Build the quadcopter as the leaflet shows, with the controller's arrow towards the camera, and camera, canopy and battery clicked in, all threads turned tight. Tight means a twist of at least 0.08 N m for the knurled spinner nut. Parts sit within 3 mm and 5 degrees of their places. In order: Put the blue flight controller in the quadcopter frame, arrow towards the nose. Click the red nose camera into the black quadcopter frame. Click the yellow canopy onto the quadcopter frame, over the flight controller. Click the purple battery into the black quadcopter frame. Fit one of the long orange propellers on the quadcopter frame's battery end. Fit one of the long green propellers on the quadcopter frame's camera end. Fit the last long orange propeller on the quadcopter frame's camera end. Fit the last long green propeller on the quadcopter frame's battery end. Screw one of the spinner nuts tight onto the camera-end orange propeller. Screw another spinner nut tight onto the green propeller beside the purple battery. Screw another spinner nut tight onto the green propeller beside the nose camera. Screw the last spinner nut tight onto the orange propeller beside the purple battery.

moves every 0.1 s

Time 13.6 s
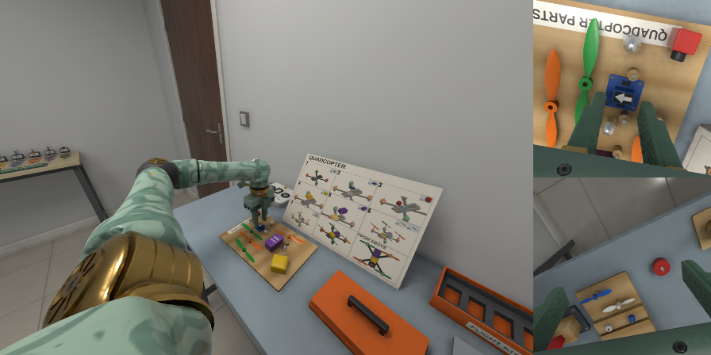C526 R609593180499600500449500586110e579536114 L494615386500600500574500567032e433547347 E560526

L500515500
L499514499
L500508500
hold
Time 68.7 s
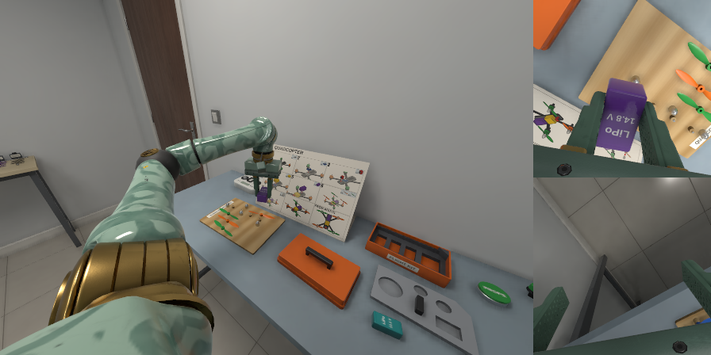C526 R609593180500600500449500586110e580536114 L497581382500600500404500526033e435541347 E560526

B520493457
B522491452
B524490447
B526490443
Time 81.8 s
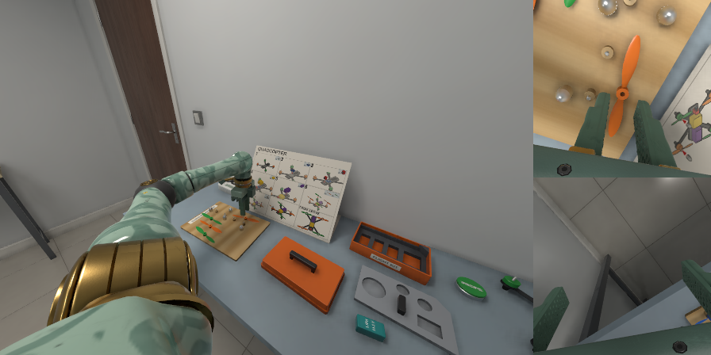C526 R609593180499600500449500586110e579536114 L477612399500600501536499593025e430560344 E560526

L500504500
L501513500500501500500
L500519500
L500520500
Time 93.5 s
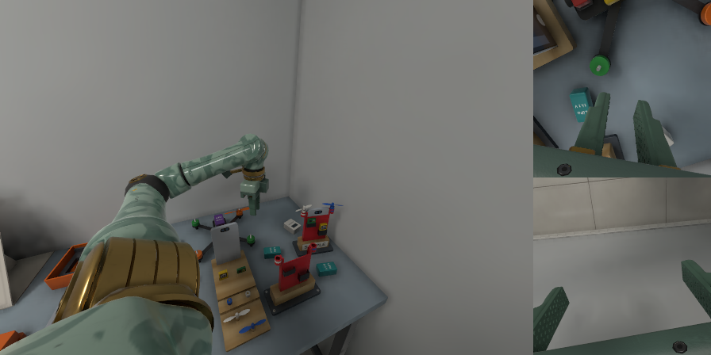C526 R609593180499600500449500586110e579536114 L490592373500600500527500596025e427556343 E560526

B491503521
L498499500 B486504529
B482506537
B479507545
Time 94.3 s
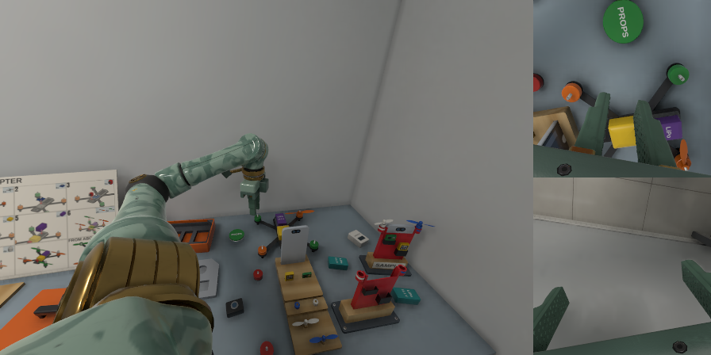C526 R609593180499600500449500586110e578536111 L490591373500600499527501596025e432556344 E560526

B465510575
B463510578
B461511583
B460511584
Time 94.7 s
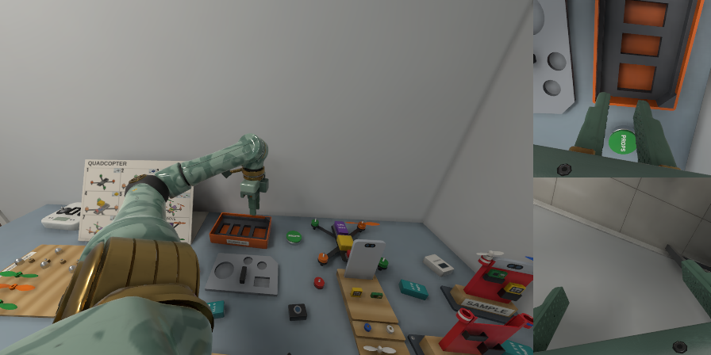C526 R609593180499600500449500586110e579536111 L490591373500600500527500596025e433556345 E560526

B460511585
B460511585
B460511586
B460511584
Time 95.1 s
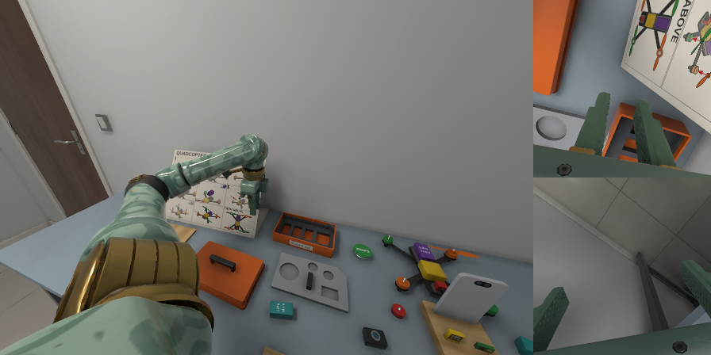C526 R609593180499600499449500586110e578536111 L490592373500600499527501596025e433556344 E560526

B461511583
B463511579
B465510574
B467510570
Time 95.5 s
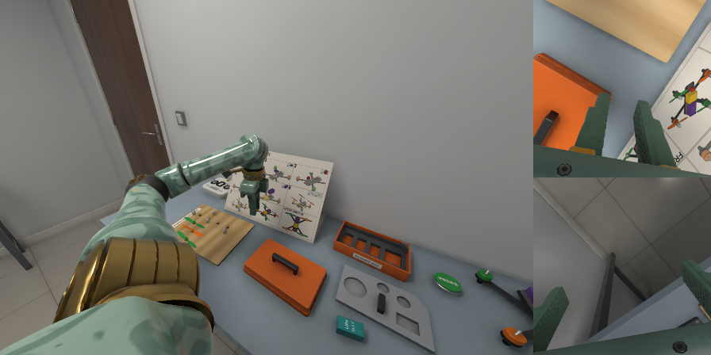C526 R609593180499600499449500586110e579536111 L490592373500600499527501596025e432556344 E560526

B469509566
B472508559
B475507552
B480506544
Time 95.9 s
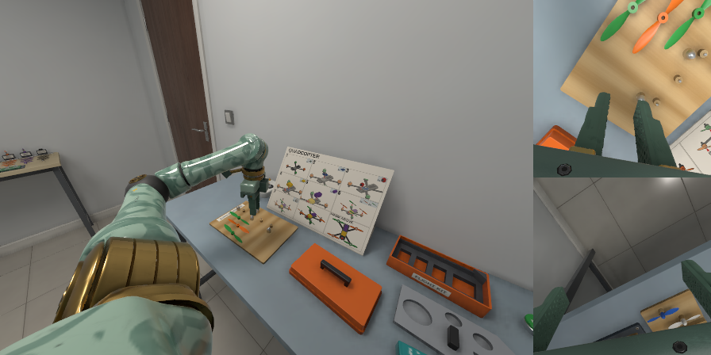C526 R609593180500600500449500586110e579536112 L490591373500600500527500596025e430556344 E560526

B483506537
B487505529
B490503521
B494502512
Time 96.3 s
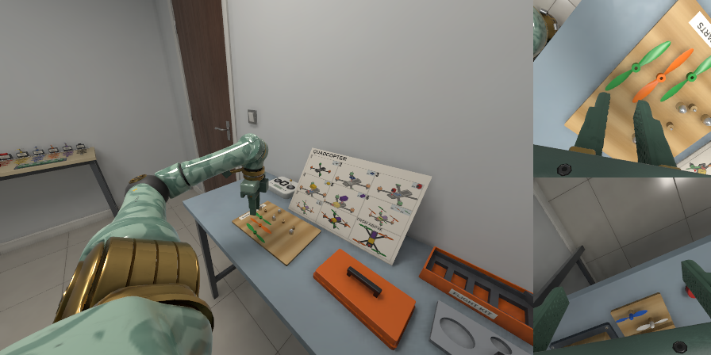C526 R609593180500600499449500586110e580536113 L490592373500600499527500596025e428556343 E560526

hold
hold
hold
hold
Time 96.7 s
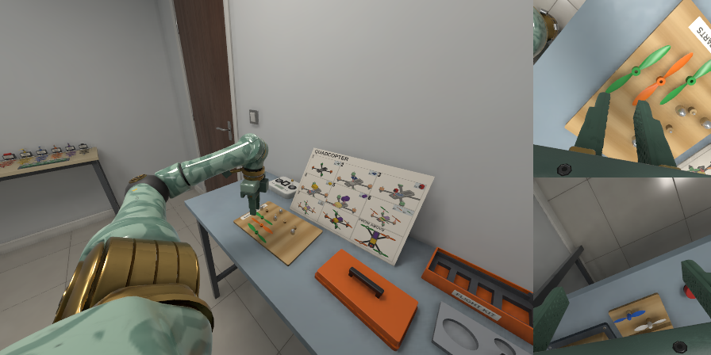C526 R609593180499600500449500586110e579536114 L490591373500600500527500596025e427556343 E560526

hold
L502506503500513500500
L505513507500526500500
L507518510501535499500
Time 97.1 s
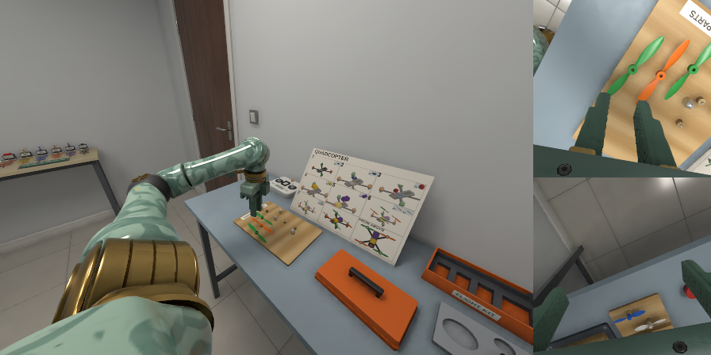C526 R609593180499600500449500586110e579536114 L491595375499600500549501587025e428556343 E560526

L507521510501538499500
L505527508501533499500
L504531506501525500500
L503531503501513500500
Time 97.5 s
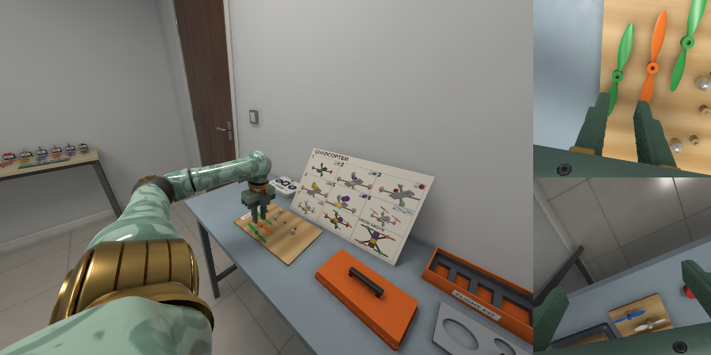C526 R609593180500600500449500586110e579536114 L493607378499600501581500559025e429557344 E560526

L501525501500505499500
L500514500500501499500
hold
L500500500
hold
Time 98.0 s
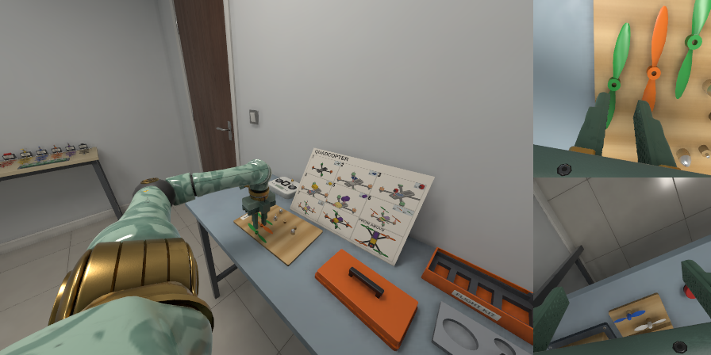C526 R609593180499600500449500586110e579536114 L493612379500600501582500557025e429559344 E560526

L498500499
L493503500500499500500
L488507500
L491512500500499500500
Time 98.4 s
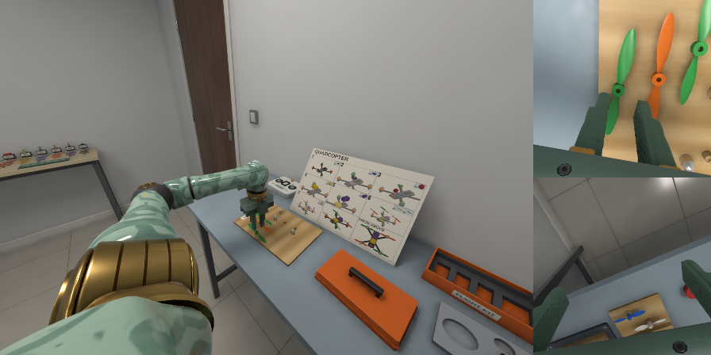C526 R609593180499600500449500586110e579536114 L491614379500600501581500558025e428563342 E560526

L497515499
L500516499
L500515500
L499509500
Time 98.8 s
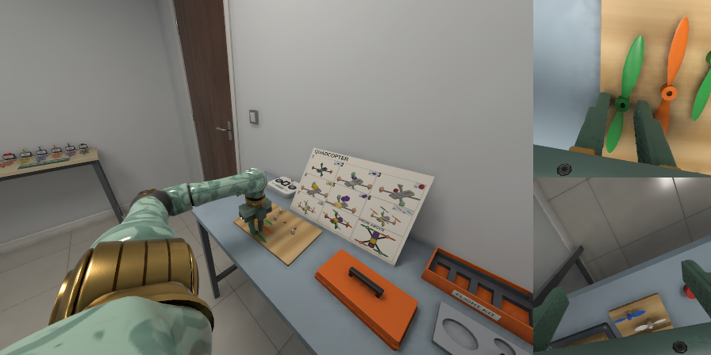C526 R609593180499600500449500586110e579536114 L490620379500600501581500558025e428566341 E560526

hold
hold
L500499500500500500475
L500500500
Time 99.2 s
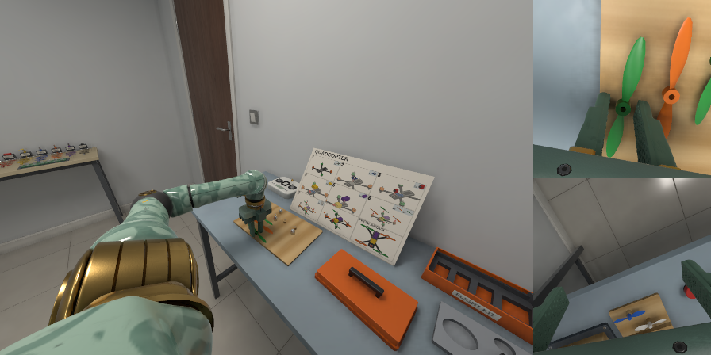C526 R609593180499600500449500586110e579536114 L490621378500600501581500558023e428566341 E560526

hold
hold
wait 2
L500485500
L500469500
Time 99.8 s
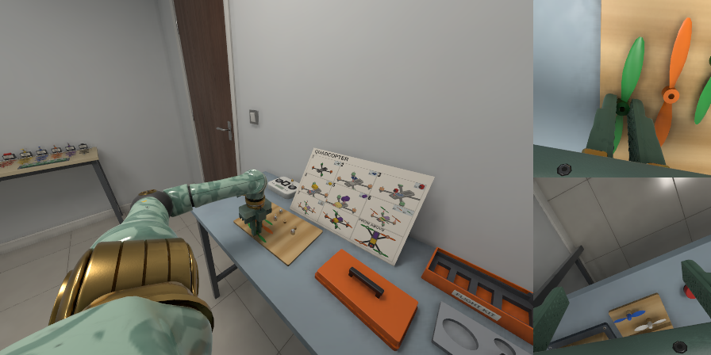C526 R609593180499600500449500586110e579536114 L490619379500600501581500558013e427565341 E560526

L500457499500504500500
L500451499500510501500
L502446498500522501500
L503444497499533500500
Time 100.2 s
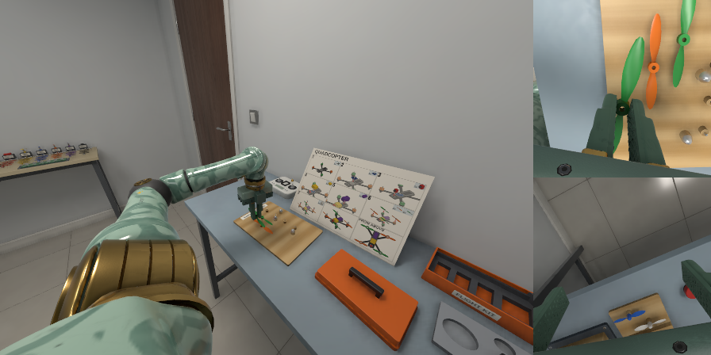C526 R609593180499600500449500586110e579536114 L490599378500600501589500545013e428558343 E560526

L504444496499540500500
L504446496499542500500
L504453496500539500500
L504462496500531500500
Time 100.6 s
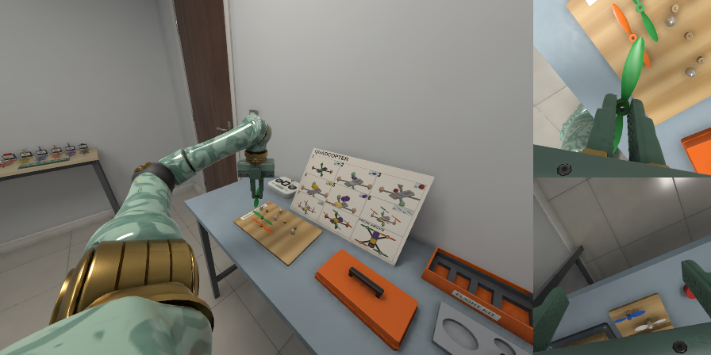C526 R609593180499600500449500586110e579536114 L492577376500600500599500489013e431548346 E560526

L502478498500518500500
L500491499
L499499500
hold
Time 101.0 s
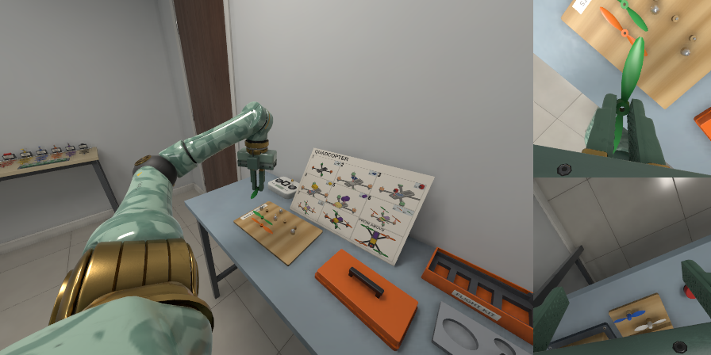C526 R609593180499600500449500586110e579536114 L493571376500600500596500473013e432545347 E560526

hold
B501500497
B504499491
B507497483
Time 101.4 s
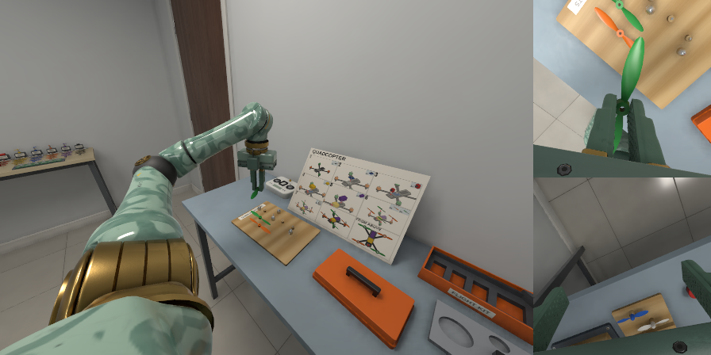C526 R609593180500600500449500586110e580536114 L493571376501600500596499473013e432545346 E560526

B510496476
B512495469
B515494463
B517493456
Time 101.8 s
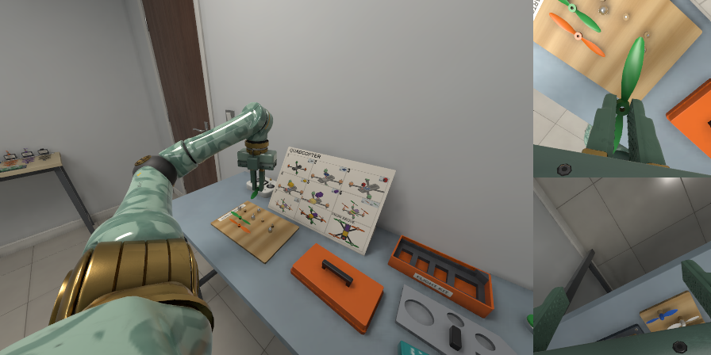C526 R609593180500600500449500586110e580536115 L493571376501600500596500473013e430545346 E560526

B519492450
B521491446
B523490441
B526490436
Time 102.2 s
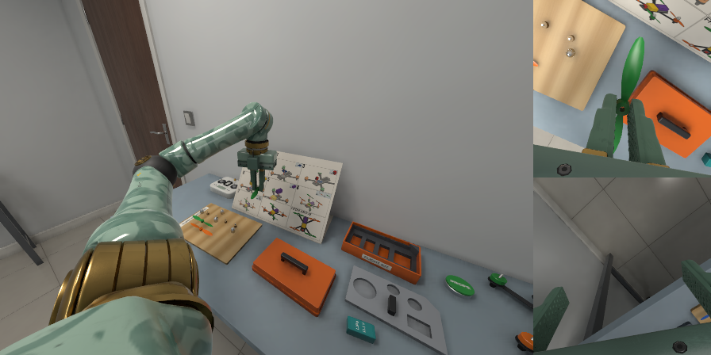C526 R609593180500600500449500586110e580536116 L493572376500600500596500473013e428545345 E560526

B527489433
B528488429
B528487426
B529487424
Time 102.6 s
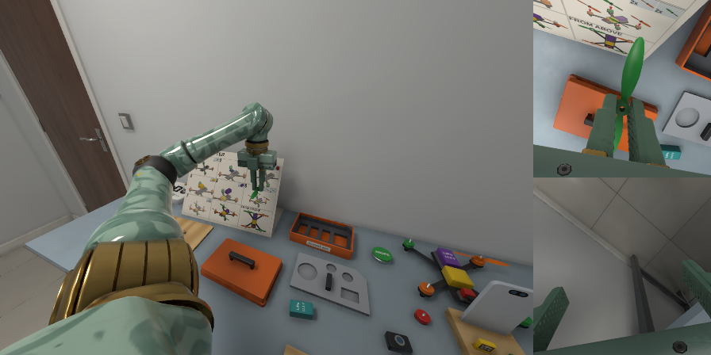C526 R609593180500600500449500586110e581536117 L493571376500600500596500473013e427545345 E560526

B530487423
B531487423
B531486422
B530486423
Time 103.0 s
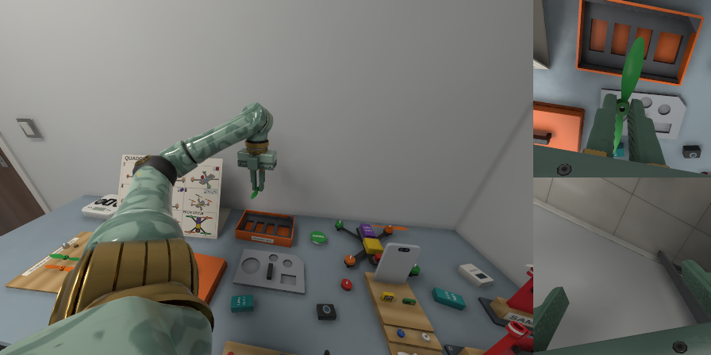C526 R609593180500600500449500586110e580536116 L493572376500600500596500473013e427545345 E560526

B529487424
B528488426
B528488429
B527488432
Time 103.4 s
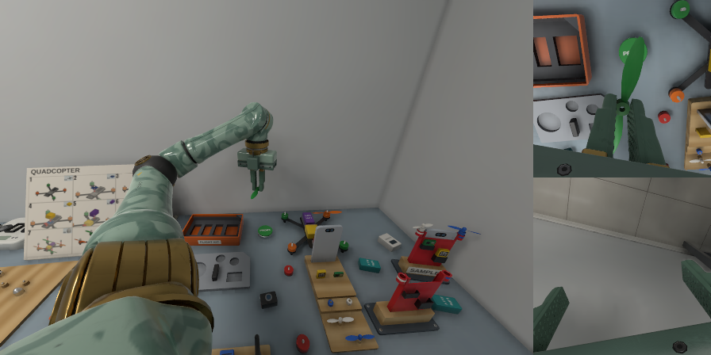C526 R609593180500600500449500586110e580536116 L493572376500600500596500473013e428545345 E560526

B525489436
B523490441
B521492446
B519493451
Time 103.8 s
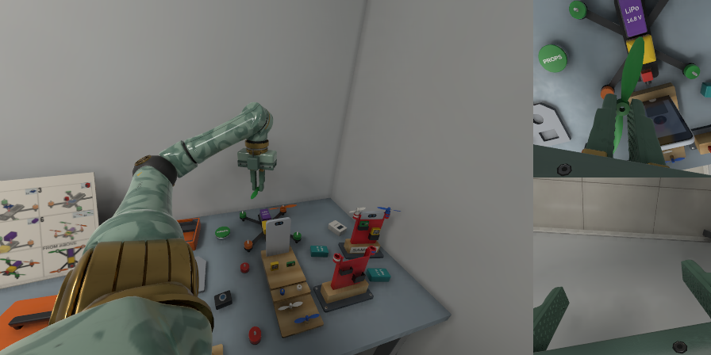C526 R609593180499600500449500586110e580536116 L493571376500600500596500473013e429545346 E560526

B517493457
B515494463
B512495470
B510496476
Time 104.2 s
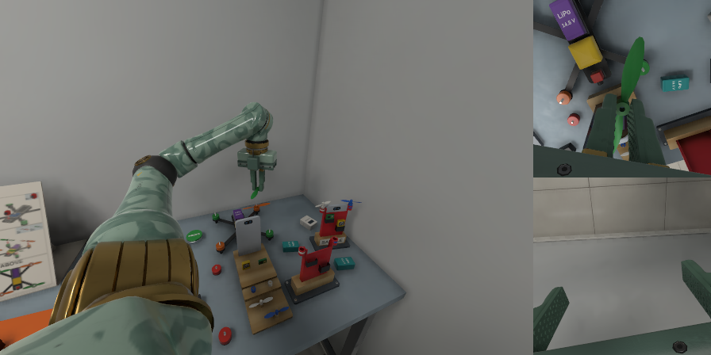C526 R609593180499600500449500586110e580536115 L493571376500600500596500473013e430545346 E560526

B507497483
B504499490
hold
hold
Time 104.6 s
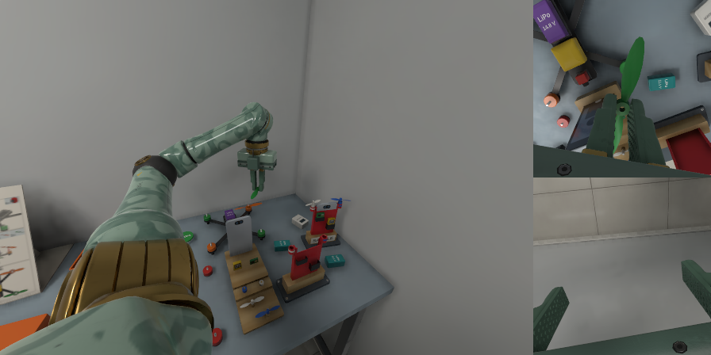C526 R609593180499600500449500586110e579536114 L493571376500600500596500473013e432545347 E560526

hold
hold
L501514498500515500500
L502529496500530500500
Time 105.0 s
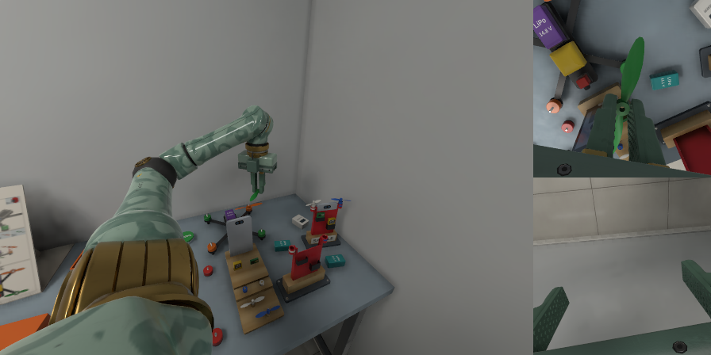C526 R609593180499600500449500586110e579536114 L493575375500600500592500460013e432546347 E560526

L503539494500539500500
L504541494500542500500
L504542494500543499500
L503542495500540499500
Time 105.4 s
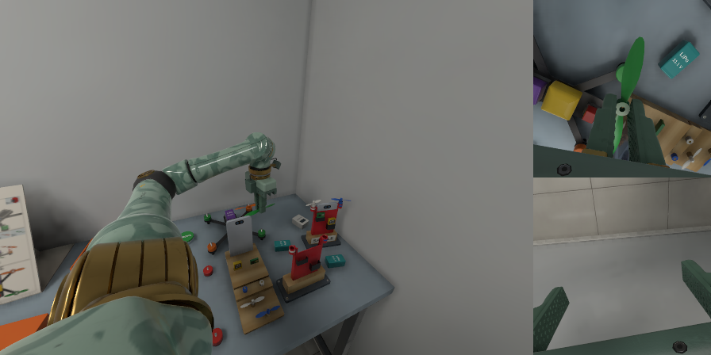C526 R609593180499600500449500586110e579536114 L495593373500600500554500416013e430554345 E560526

L502538496501527499500
L501532498501513500500
L501526499
L500522499500501500500
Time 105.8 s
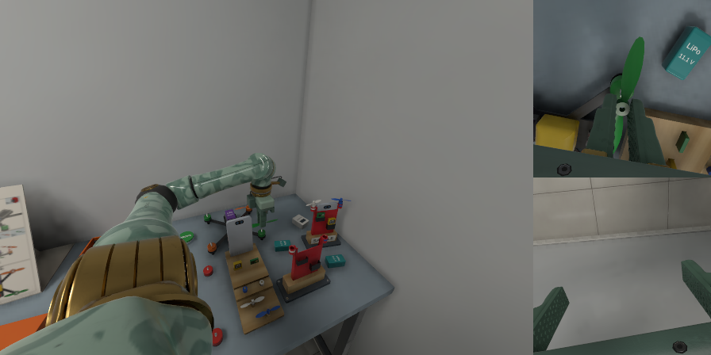C526 R609593180499600500449500586110e579536114 L495606372499600501538501407013e430563343 E560526

L500513499
L500504500
L500500500
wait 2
L499501500
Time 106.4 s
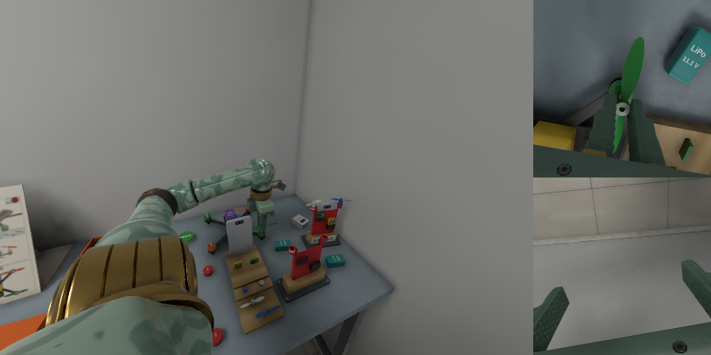C526 R609593180499600500449500586110e579536114 L495609372499600501537501407013e430566342 E560526

L499503500
L499506499
L500509499
L500510500
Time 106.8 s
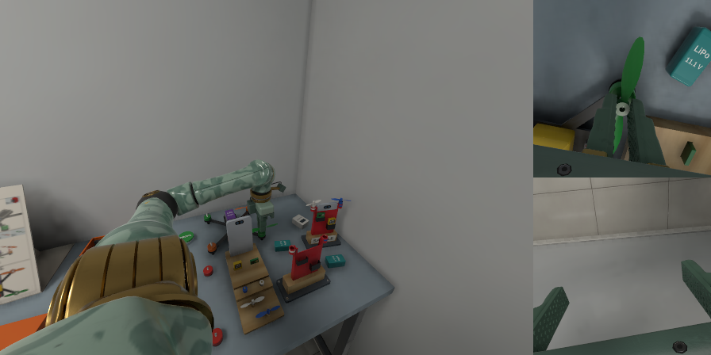C526 R609593180499600500449500586110e579536114 L495611372499600501537501407013e430567342 E560526

L500511500
hold
hold
hold
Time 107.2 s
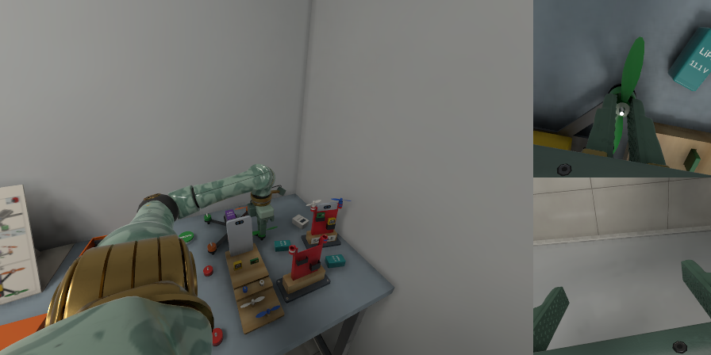C526 R609593180500600500449500586110e579536114 L495614373499600501537501407013e430569342 E560526

L500501500500500499512
hold
L500501500500500500500
hold
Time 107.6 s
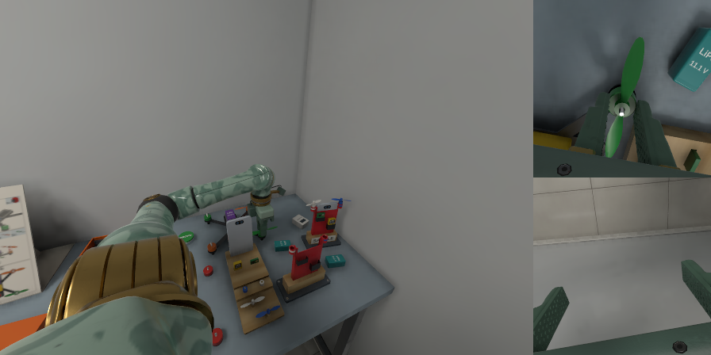C526 R609593180499600500449500586110e579536114 L495614373500600501537501407025e430570341 E560526

L499499500
L499489500
L500476499500497500500
L502468497500485500500
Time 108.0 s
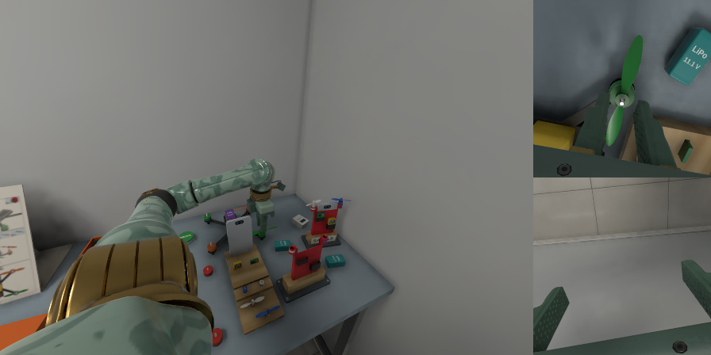C526 R609593180500600500449500586110e579536114 L495607372500600501541501409025e430566342 E560526

L505468495500473500500
L506473493500465500500
L507479493499463500497
L507483492499461500500
